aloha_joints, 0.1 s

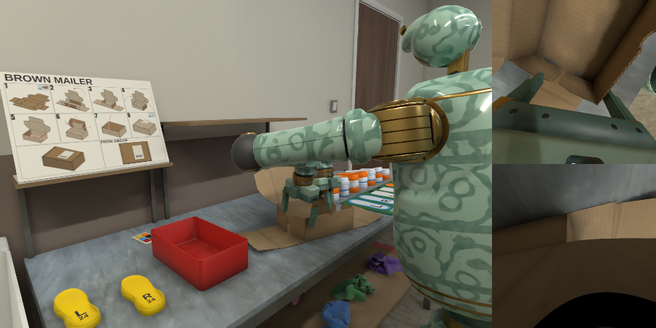R joints 81 19 -84 69 123 -112 91, 522 -112 51, -25 3 -97, -9 -100 0, 2. L joints 89 31 -96 108 97 -96 25, 475 108 78, 17 0 -99, -98 -11 -17, 110. Torso joints 286. Base. Camera -213 759 422, 83 -54 -17, -55 -84 -2
[1.556, 0.545, -1.684, 1.884, 1.699, -1.674, 0.435, 1.00, 1.420, 0.334, -1.471, 1.198, 2.144, -1.957, 1.590, 0.02, 0.286, 0.000, 0.000, 0.000]

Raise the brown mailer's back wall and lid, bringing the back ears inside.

[1.549, 0.540, -1.683, 1.861, 1.721, -1.671, 0.415, 1.00, 1.403, 0.378, -1.475, 1.314, 2.011, -1.877, 1.626, 0.03, 0.285, 0.000, 0.000, 0.000]
